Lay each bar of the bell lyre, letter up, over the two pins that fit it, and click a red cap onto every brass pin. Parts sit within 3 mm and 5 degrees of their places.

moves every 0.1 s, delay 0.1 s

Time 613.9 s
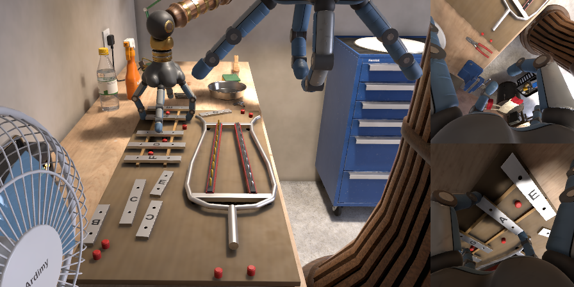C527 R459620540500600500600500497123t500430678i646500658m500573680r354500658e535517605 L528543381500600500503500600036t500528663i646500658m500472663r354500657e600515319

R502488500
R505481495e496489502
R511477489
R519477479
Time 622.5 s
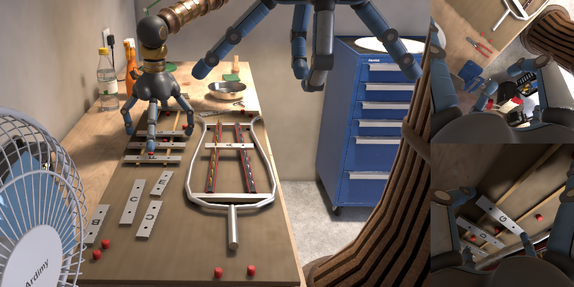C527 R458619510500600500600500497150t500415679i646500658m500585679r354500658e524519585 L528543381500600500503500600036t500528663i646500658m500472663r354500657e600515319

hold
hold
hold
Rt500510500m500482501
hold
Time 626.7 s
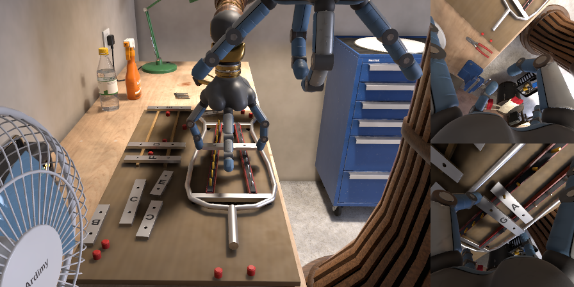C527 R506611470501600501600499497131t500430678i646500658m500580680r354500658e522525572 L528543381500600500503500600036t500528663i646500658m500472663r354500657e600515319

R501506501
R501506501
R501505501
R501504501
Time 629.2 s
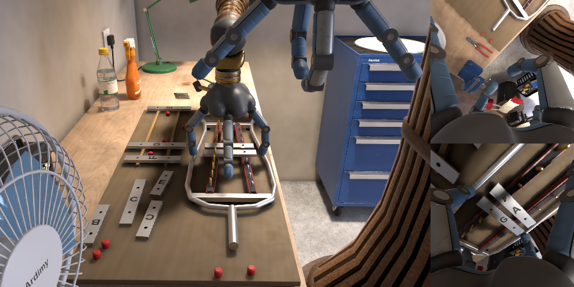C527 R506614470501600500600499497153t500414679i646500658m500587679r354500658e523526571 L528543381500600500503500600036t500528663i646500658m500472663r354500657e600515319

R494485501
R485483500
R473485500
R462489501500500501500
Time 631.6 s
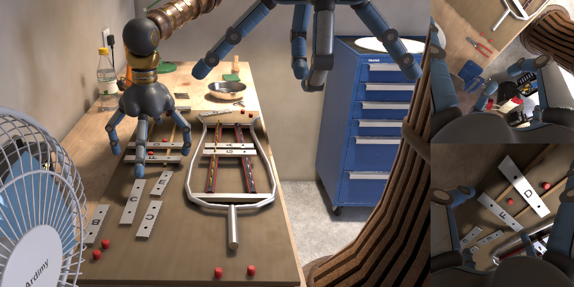C527 R457616470500600500600500497153t500414679i646500658m500586679r354500658e515519553 L528543381500600500503500600036t500528663i646500658m500472663r354500657e600515319

R501508501
R501504501
R500501501
hold
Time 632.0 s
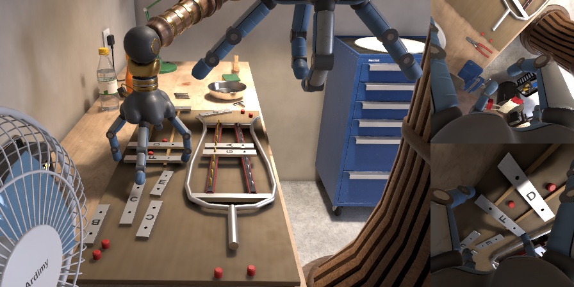C527 R457619470500600500600500497153t500414679i646500658m500587679r354500658e516520552 L528543381500600500503500600036t500528663i646500658m500472663r354500657e600515319

R499499501
R498499501
R497499501
R498499501
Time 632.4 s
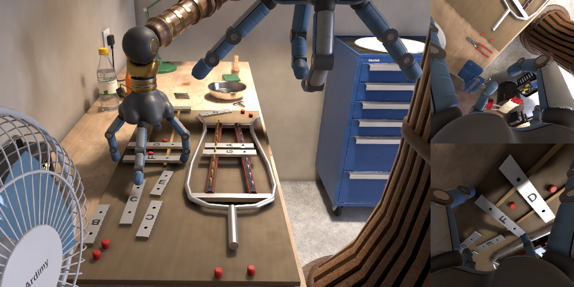C527 R456619470500600500600500497153t500414679i646500658m500587679r354500658e516520552 L528543381500600500503500600036t500528663i646500658m500472663r354500657e600515319

R499498501
hold
R502499501
R504500501
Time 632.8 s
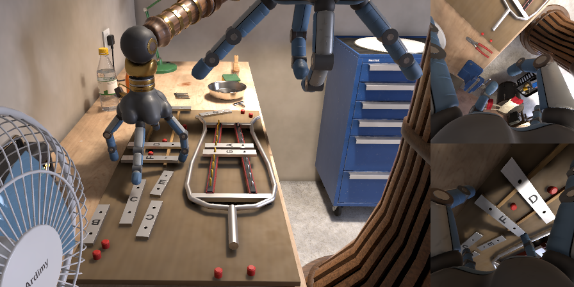C527 R455619470500600500600500497153t500414679i646500658m500587679r354500658e515520551 L528543381500600500503500600036t500528663i646500658m500472663r354500657e600515319

R504500501
R503500501
R502500501
R502500501
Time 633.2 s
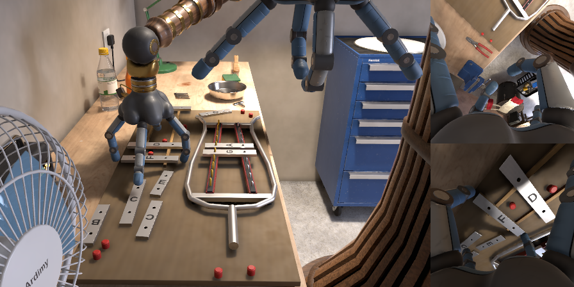C527 R456619470500600500600500497153t500414679i646500658m500587679r354500658e516520552 L528543381500600500503500600036t500528663i646500658m500472663r354500657e600515319

hold
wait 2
Rt500507500m500484500
hold
Rt500505500m500487500
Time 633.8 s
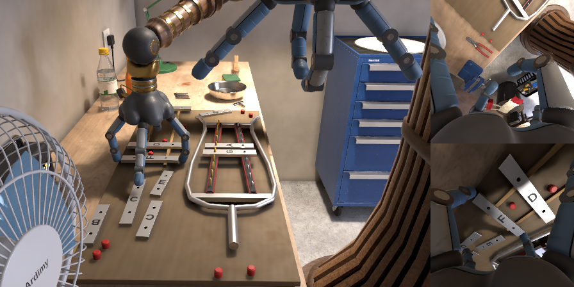C527 R456620470500600500600500497141t500417679i646500658m500578679r354500658e516520552 L528543381500600500503500600036t500528663i646500658m500472663r354500657e600515319

Rt500507500m500484499
Rt500513499m500482499
Rt500518498
Rt500521498
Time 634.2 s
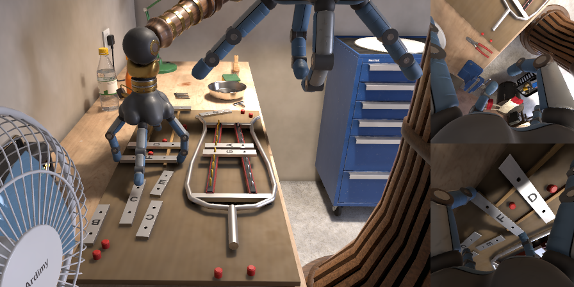C527 R456620470500600500600500497140t500418678i646500658m500577679r354500658e516520552 L528543381500600500503500600036t500528663i646500658m500472663r354500657e600515319

Rt500523498
Rt500522499
hold
hold
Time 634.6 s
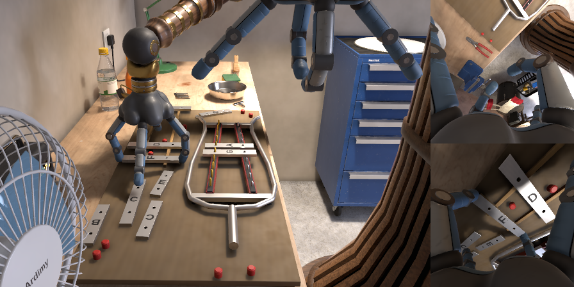C527 R456620470500600500600500497139t500424678i646500658m500583679r354500658e516520552 L528543381500600500503500600036t500528663i646500658m500472663r354500657e600515319

R501494501
R502488501
R507482500
R515477499
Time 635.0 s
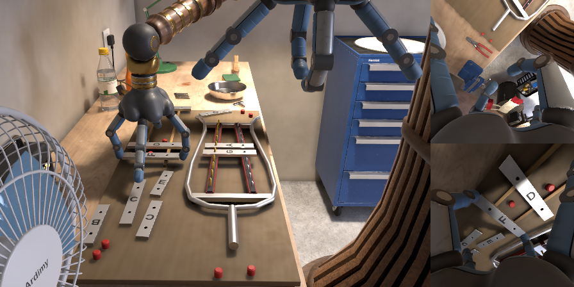C527 R457615470500600500600500497139t500424678i646500658m500583679r354500658e515519554 L528543381500600500503500600036t500528663i646500658m500472663r354500657e600515319

R527478497e499493513
R538482495e500496513
R546487493e503502512
R551490492e504505510
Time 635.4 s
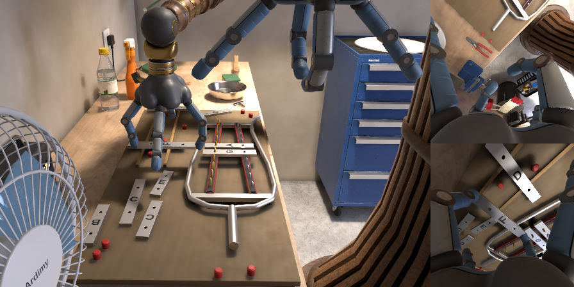C527 R472608467499600500600501497139t500424678i646500658m500583679r354500658e516517561 L528543381500600500503500600036t500528663i646500658m500472663r354500657e600515319

R553494492e504506507
R551498493500499499500
R547500493
R542502493
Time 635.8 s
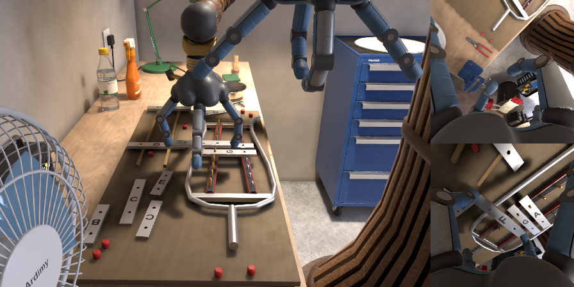C527 R494606463499600500600501498139t500424678i646500658m500583679r354500658e518521565 L528543381500600500503500600036t500528663i646500658m500472663r354500657e600515319

R535503495
R528505496
R518505498
R511505500
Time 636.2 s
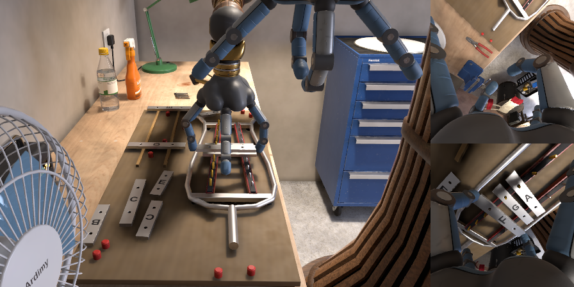C527 R505608461499600500600501498139t500424678i646500658m500583679r354500658e520525564 L528543381500600500503500600036t500528663i646500658m500472663r354500657e600515319

R505503501
hold
R501499501
hold
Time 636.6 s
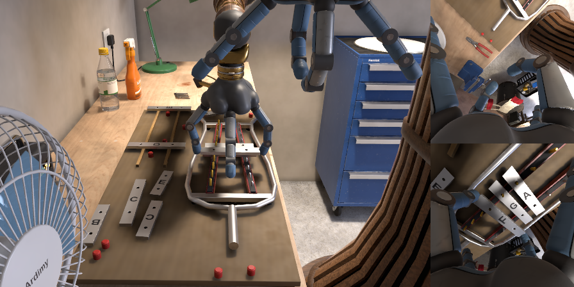C527 R507609461500600500600500498139t500424678i646500658m500583679r354500658e520525564 L528543381500600500503500600036t500528663i646500658m500472663r354500657e600515319

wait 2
R501499500500501500500
R501500500501501500500
R501502500
R501504500
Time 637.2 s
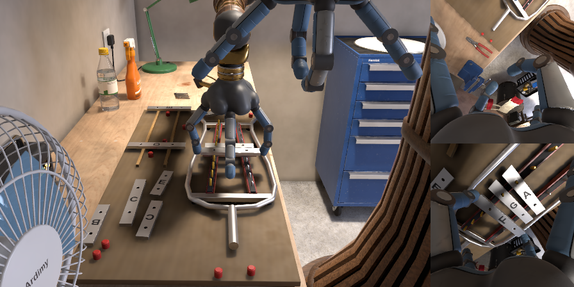C527 R507610461500600501600500497139t500424678i646500658m500583679r354500658e520525563 L528543381500600500503500600036t500528663i646500658m500472663r354500657e600515319

R501505501
R501506501e500500498
R501506501e500500498
R501505501e500501498
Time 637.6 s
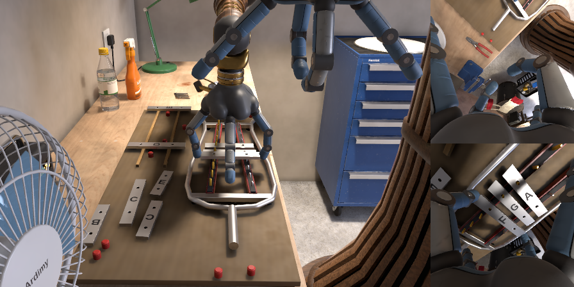C527 R506613461500600501600500497139t500424678i646500658m500583679r354500658e520526562 L528543381500600500503500600036t500528663i646500658m500472663r354500657e600515319

R501505501
R501504501
R501503501
R501502501
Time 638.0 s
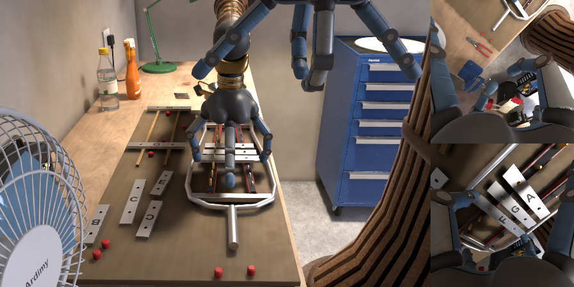C527 R506615461500600501600500497139t500424678i646500658m500583679r354500658e521527562 L528543381500600500503500600036t500528663i646500658m500472663r354500657e600515319

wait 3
Rt500498500m500488500
Rt500499500m500500501
Rm500501500
Rt500501500m500502500
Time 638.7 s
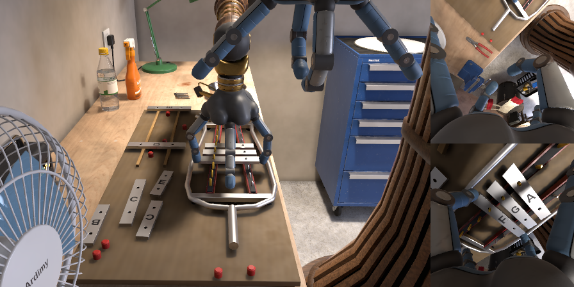C527 R507615461500600501600500497143t500421678i646500658m500584679r354500658e521527562 L528543381500600500503500600036t500528663i646500658m500472663r354500657e600515319

Rt500499500m500502500
Rt500498500m500502500
Rt500488500m500508500
Rt500487500m500509500
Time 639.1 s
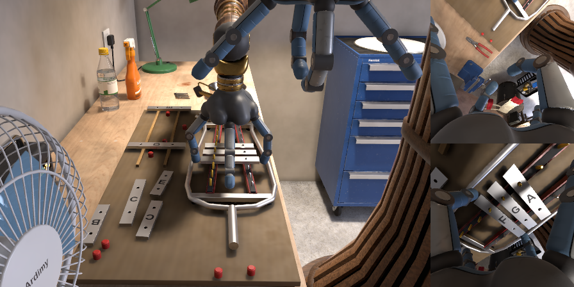C527 R506615461500600501600500497151t500417679i646500658m500588679r354500658e521527562 L528543381500600500503500600036t500528663i646500658m500472663r354500657e600515319

Rt500491500m500505499
Rm500500499
Rm500498500
hold
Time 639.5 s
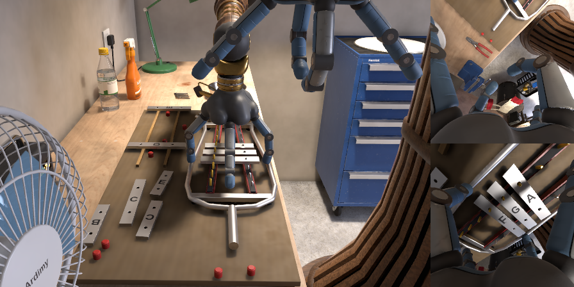C527 R506615461500600501600500497164t500408679i646500658m500592679r354500658e521527562 L528543381500600500503500600036t500528663i646500658m500472663r354500657e600515319

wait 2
R501498501
R501497501
R501494501
R501490501
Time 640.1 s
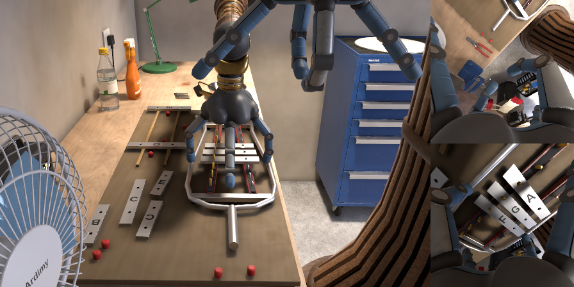C527 R506615461500600501600500497163t500408679i646500658m500592679r354500658e521527562 L528543381500600500503500600036t500528663i646500658m500472663r354500657e600515319

R499487507
R495486515
R489487525
R484490535
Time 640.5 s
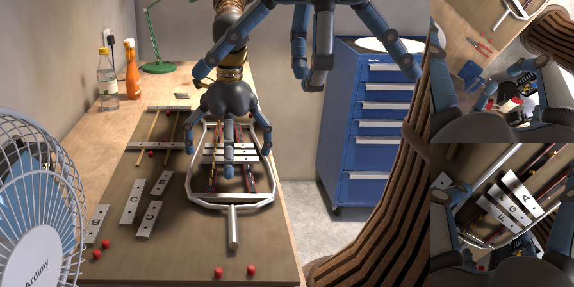C527 R505609465499600501600501497163t500408679i646500658m500592679r354500658e521524568 L528543381500600500503500600036t500528663i646500658m500472663r354500657e600515319

R482492543
R480494546
R479495547e508488535
R479496547e509488533
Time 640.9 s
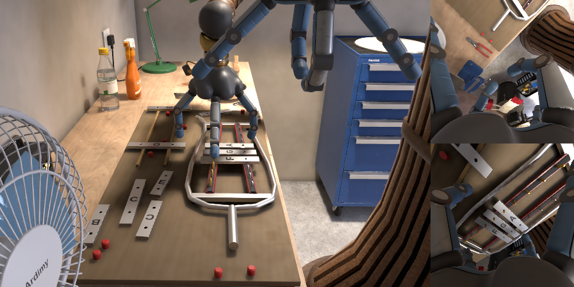C527 R496606483500600500600500497163t500408679i646500658m500592679r354500658e524520585 L528543381500600500503500600036t500528663i646500658m500472663r354500657e600515319

R479497547e510489532
R479498547e511491529
R478498548e512491528
R479498547e513491527
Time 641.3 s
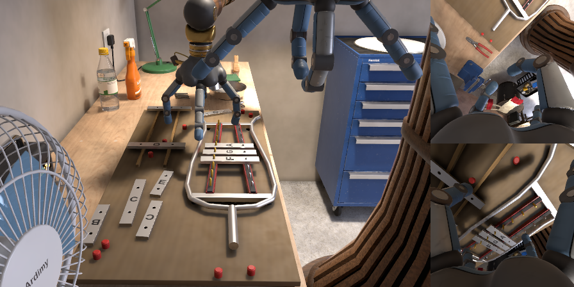C527 R487605504500600500600500497163t500408679i646500658m500592679r354500658e530515599 L528543381500600500503500600036t500528663i646500658m500472663r354500657e600515319

R479499547e512491524
R479499547500501500500e512491522
R479499547
R479500547500500500500
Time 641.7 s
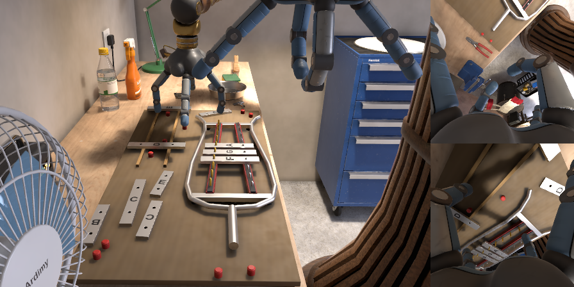C527 R477605524500600500600500497163t500408679i646500658m500592679r354500658e536511609 L528543381500600500503500600036t500528663i646500658m500472663r354500657e600515319

R479501547
R479501547
R480501545
R483502540e506495509
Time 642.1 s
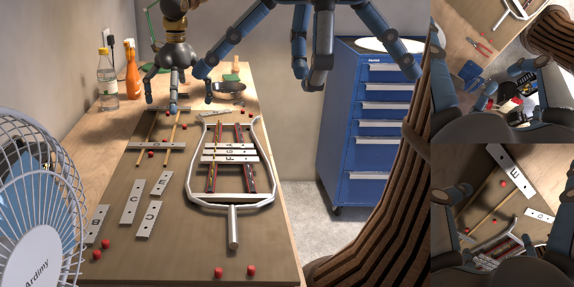C527 R468606545500600500600500497163t500408679i646500658m500592679r354500658e541510616 L528543381500600500503500600036t500528663i646500658m500472663r354500657e600515319

R486503533e503497505
R488503527e502498503
R492503520e501499501
R495504513e501501500
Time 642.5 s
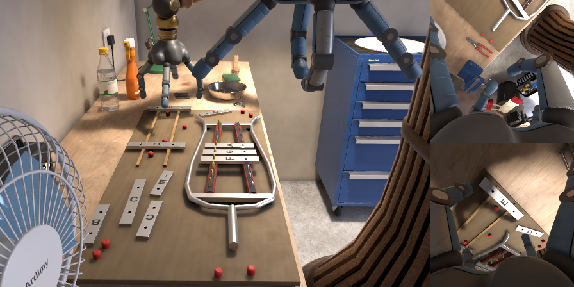C527 R462607558500600500600500497163t500408679i646500658m500592679r354500658e543508618 L528543381500600500503500600036t500528663i646500658m500472663r354500657e600515319

R498503507e499502498
R500501503e499501498
Re498500498
hold
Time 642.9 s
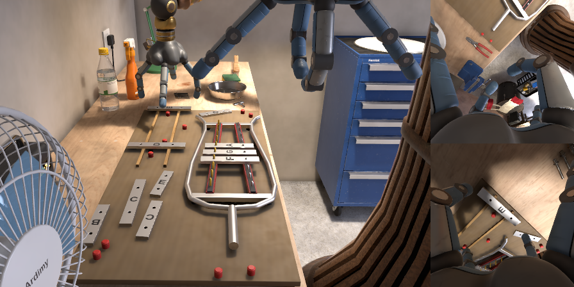C527 R461608561500600500600500497163t500408679i646500658m500592679r354500658e543508618 L528543381500600500503500600036t500528663i646500658m500472663r354500657e600515319

hold
R501503500
R500507500499500500500
R500512499
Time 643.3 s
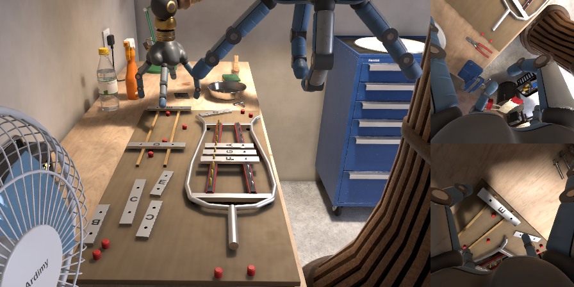C527 R460610561500600500600500497163t500408679i646500658m500592679r354500658e543509618 L528543381500600500503500600036t500528663i646500658m500472663r354500657e600515319

R500514499
R501515500500499501500
R501514501
R501511500
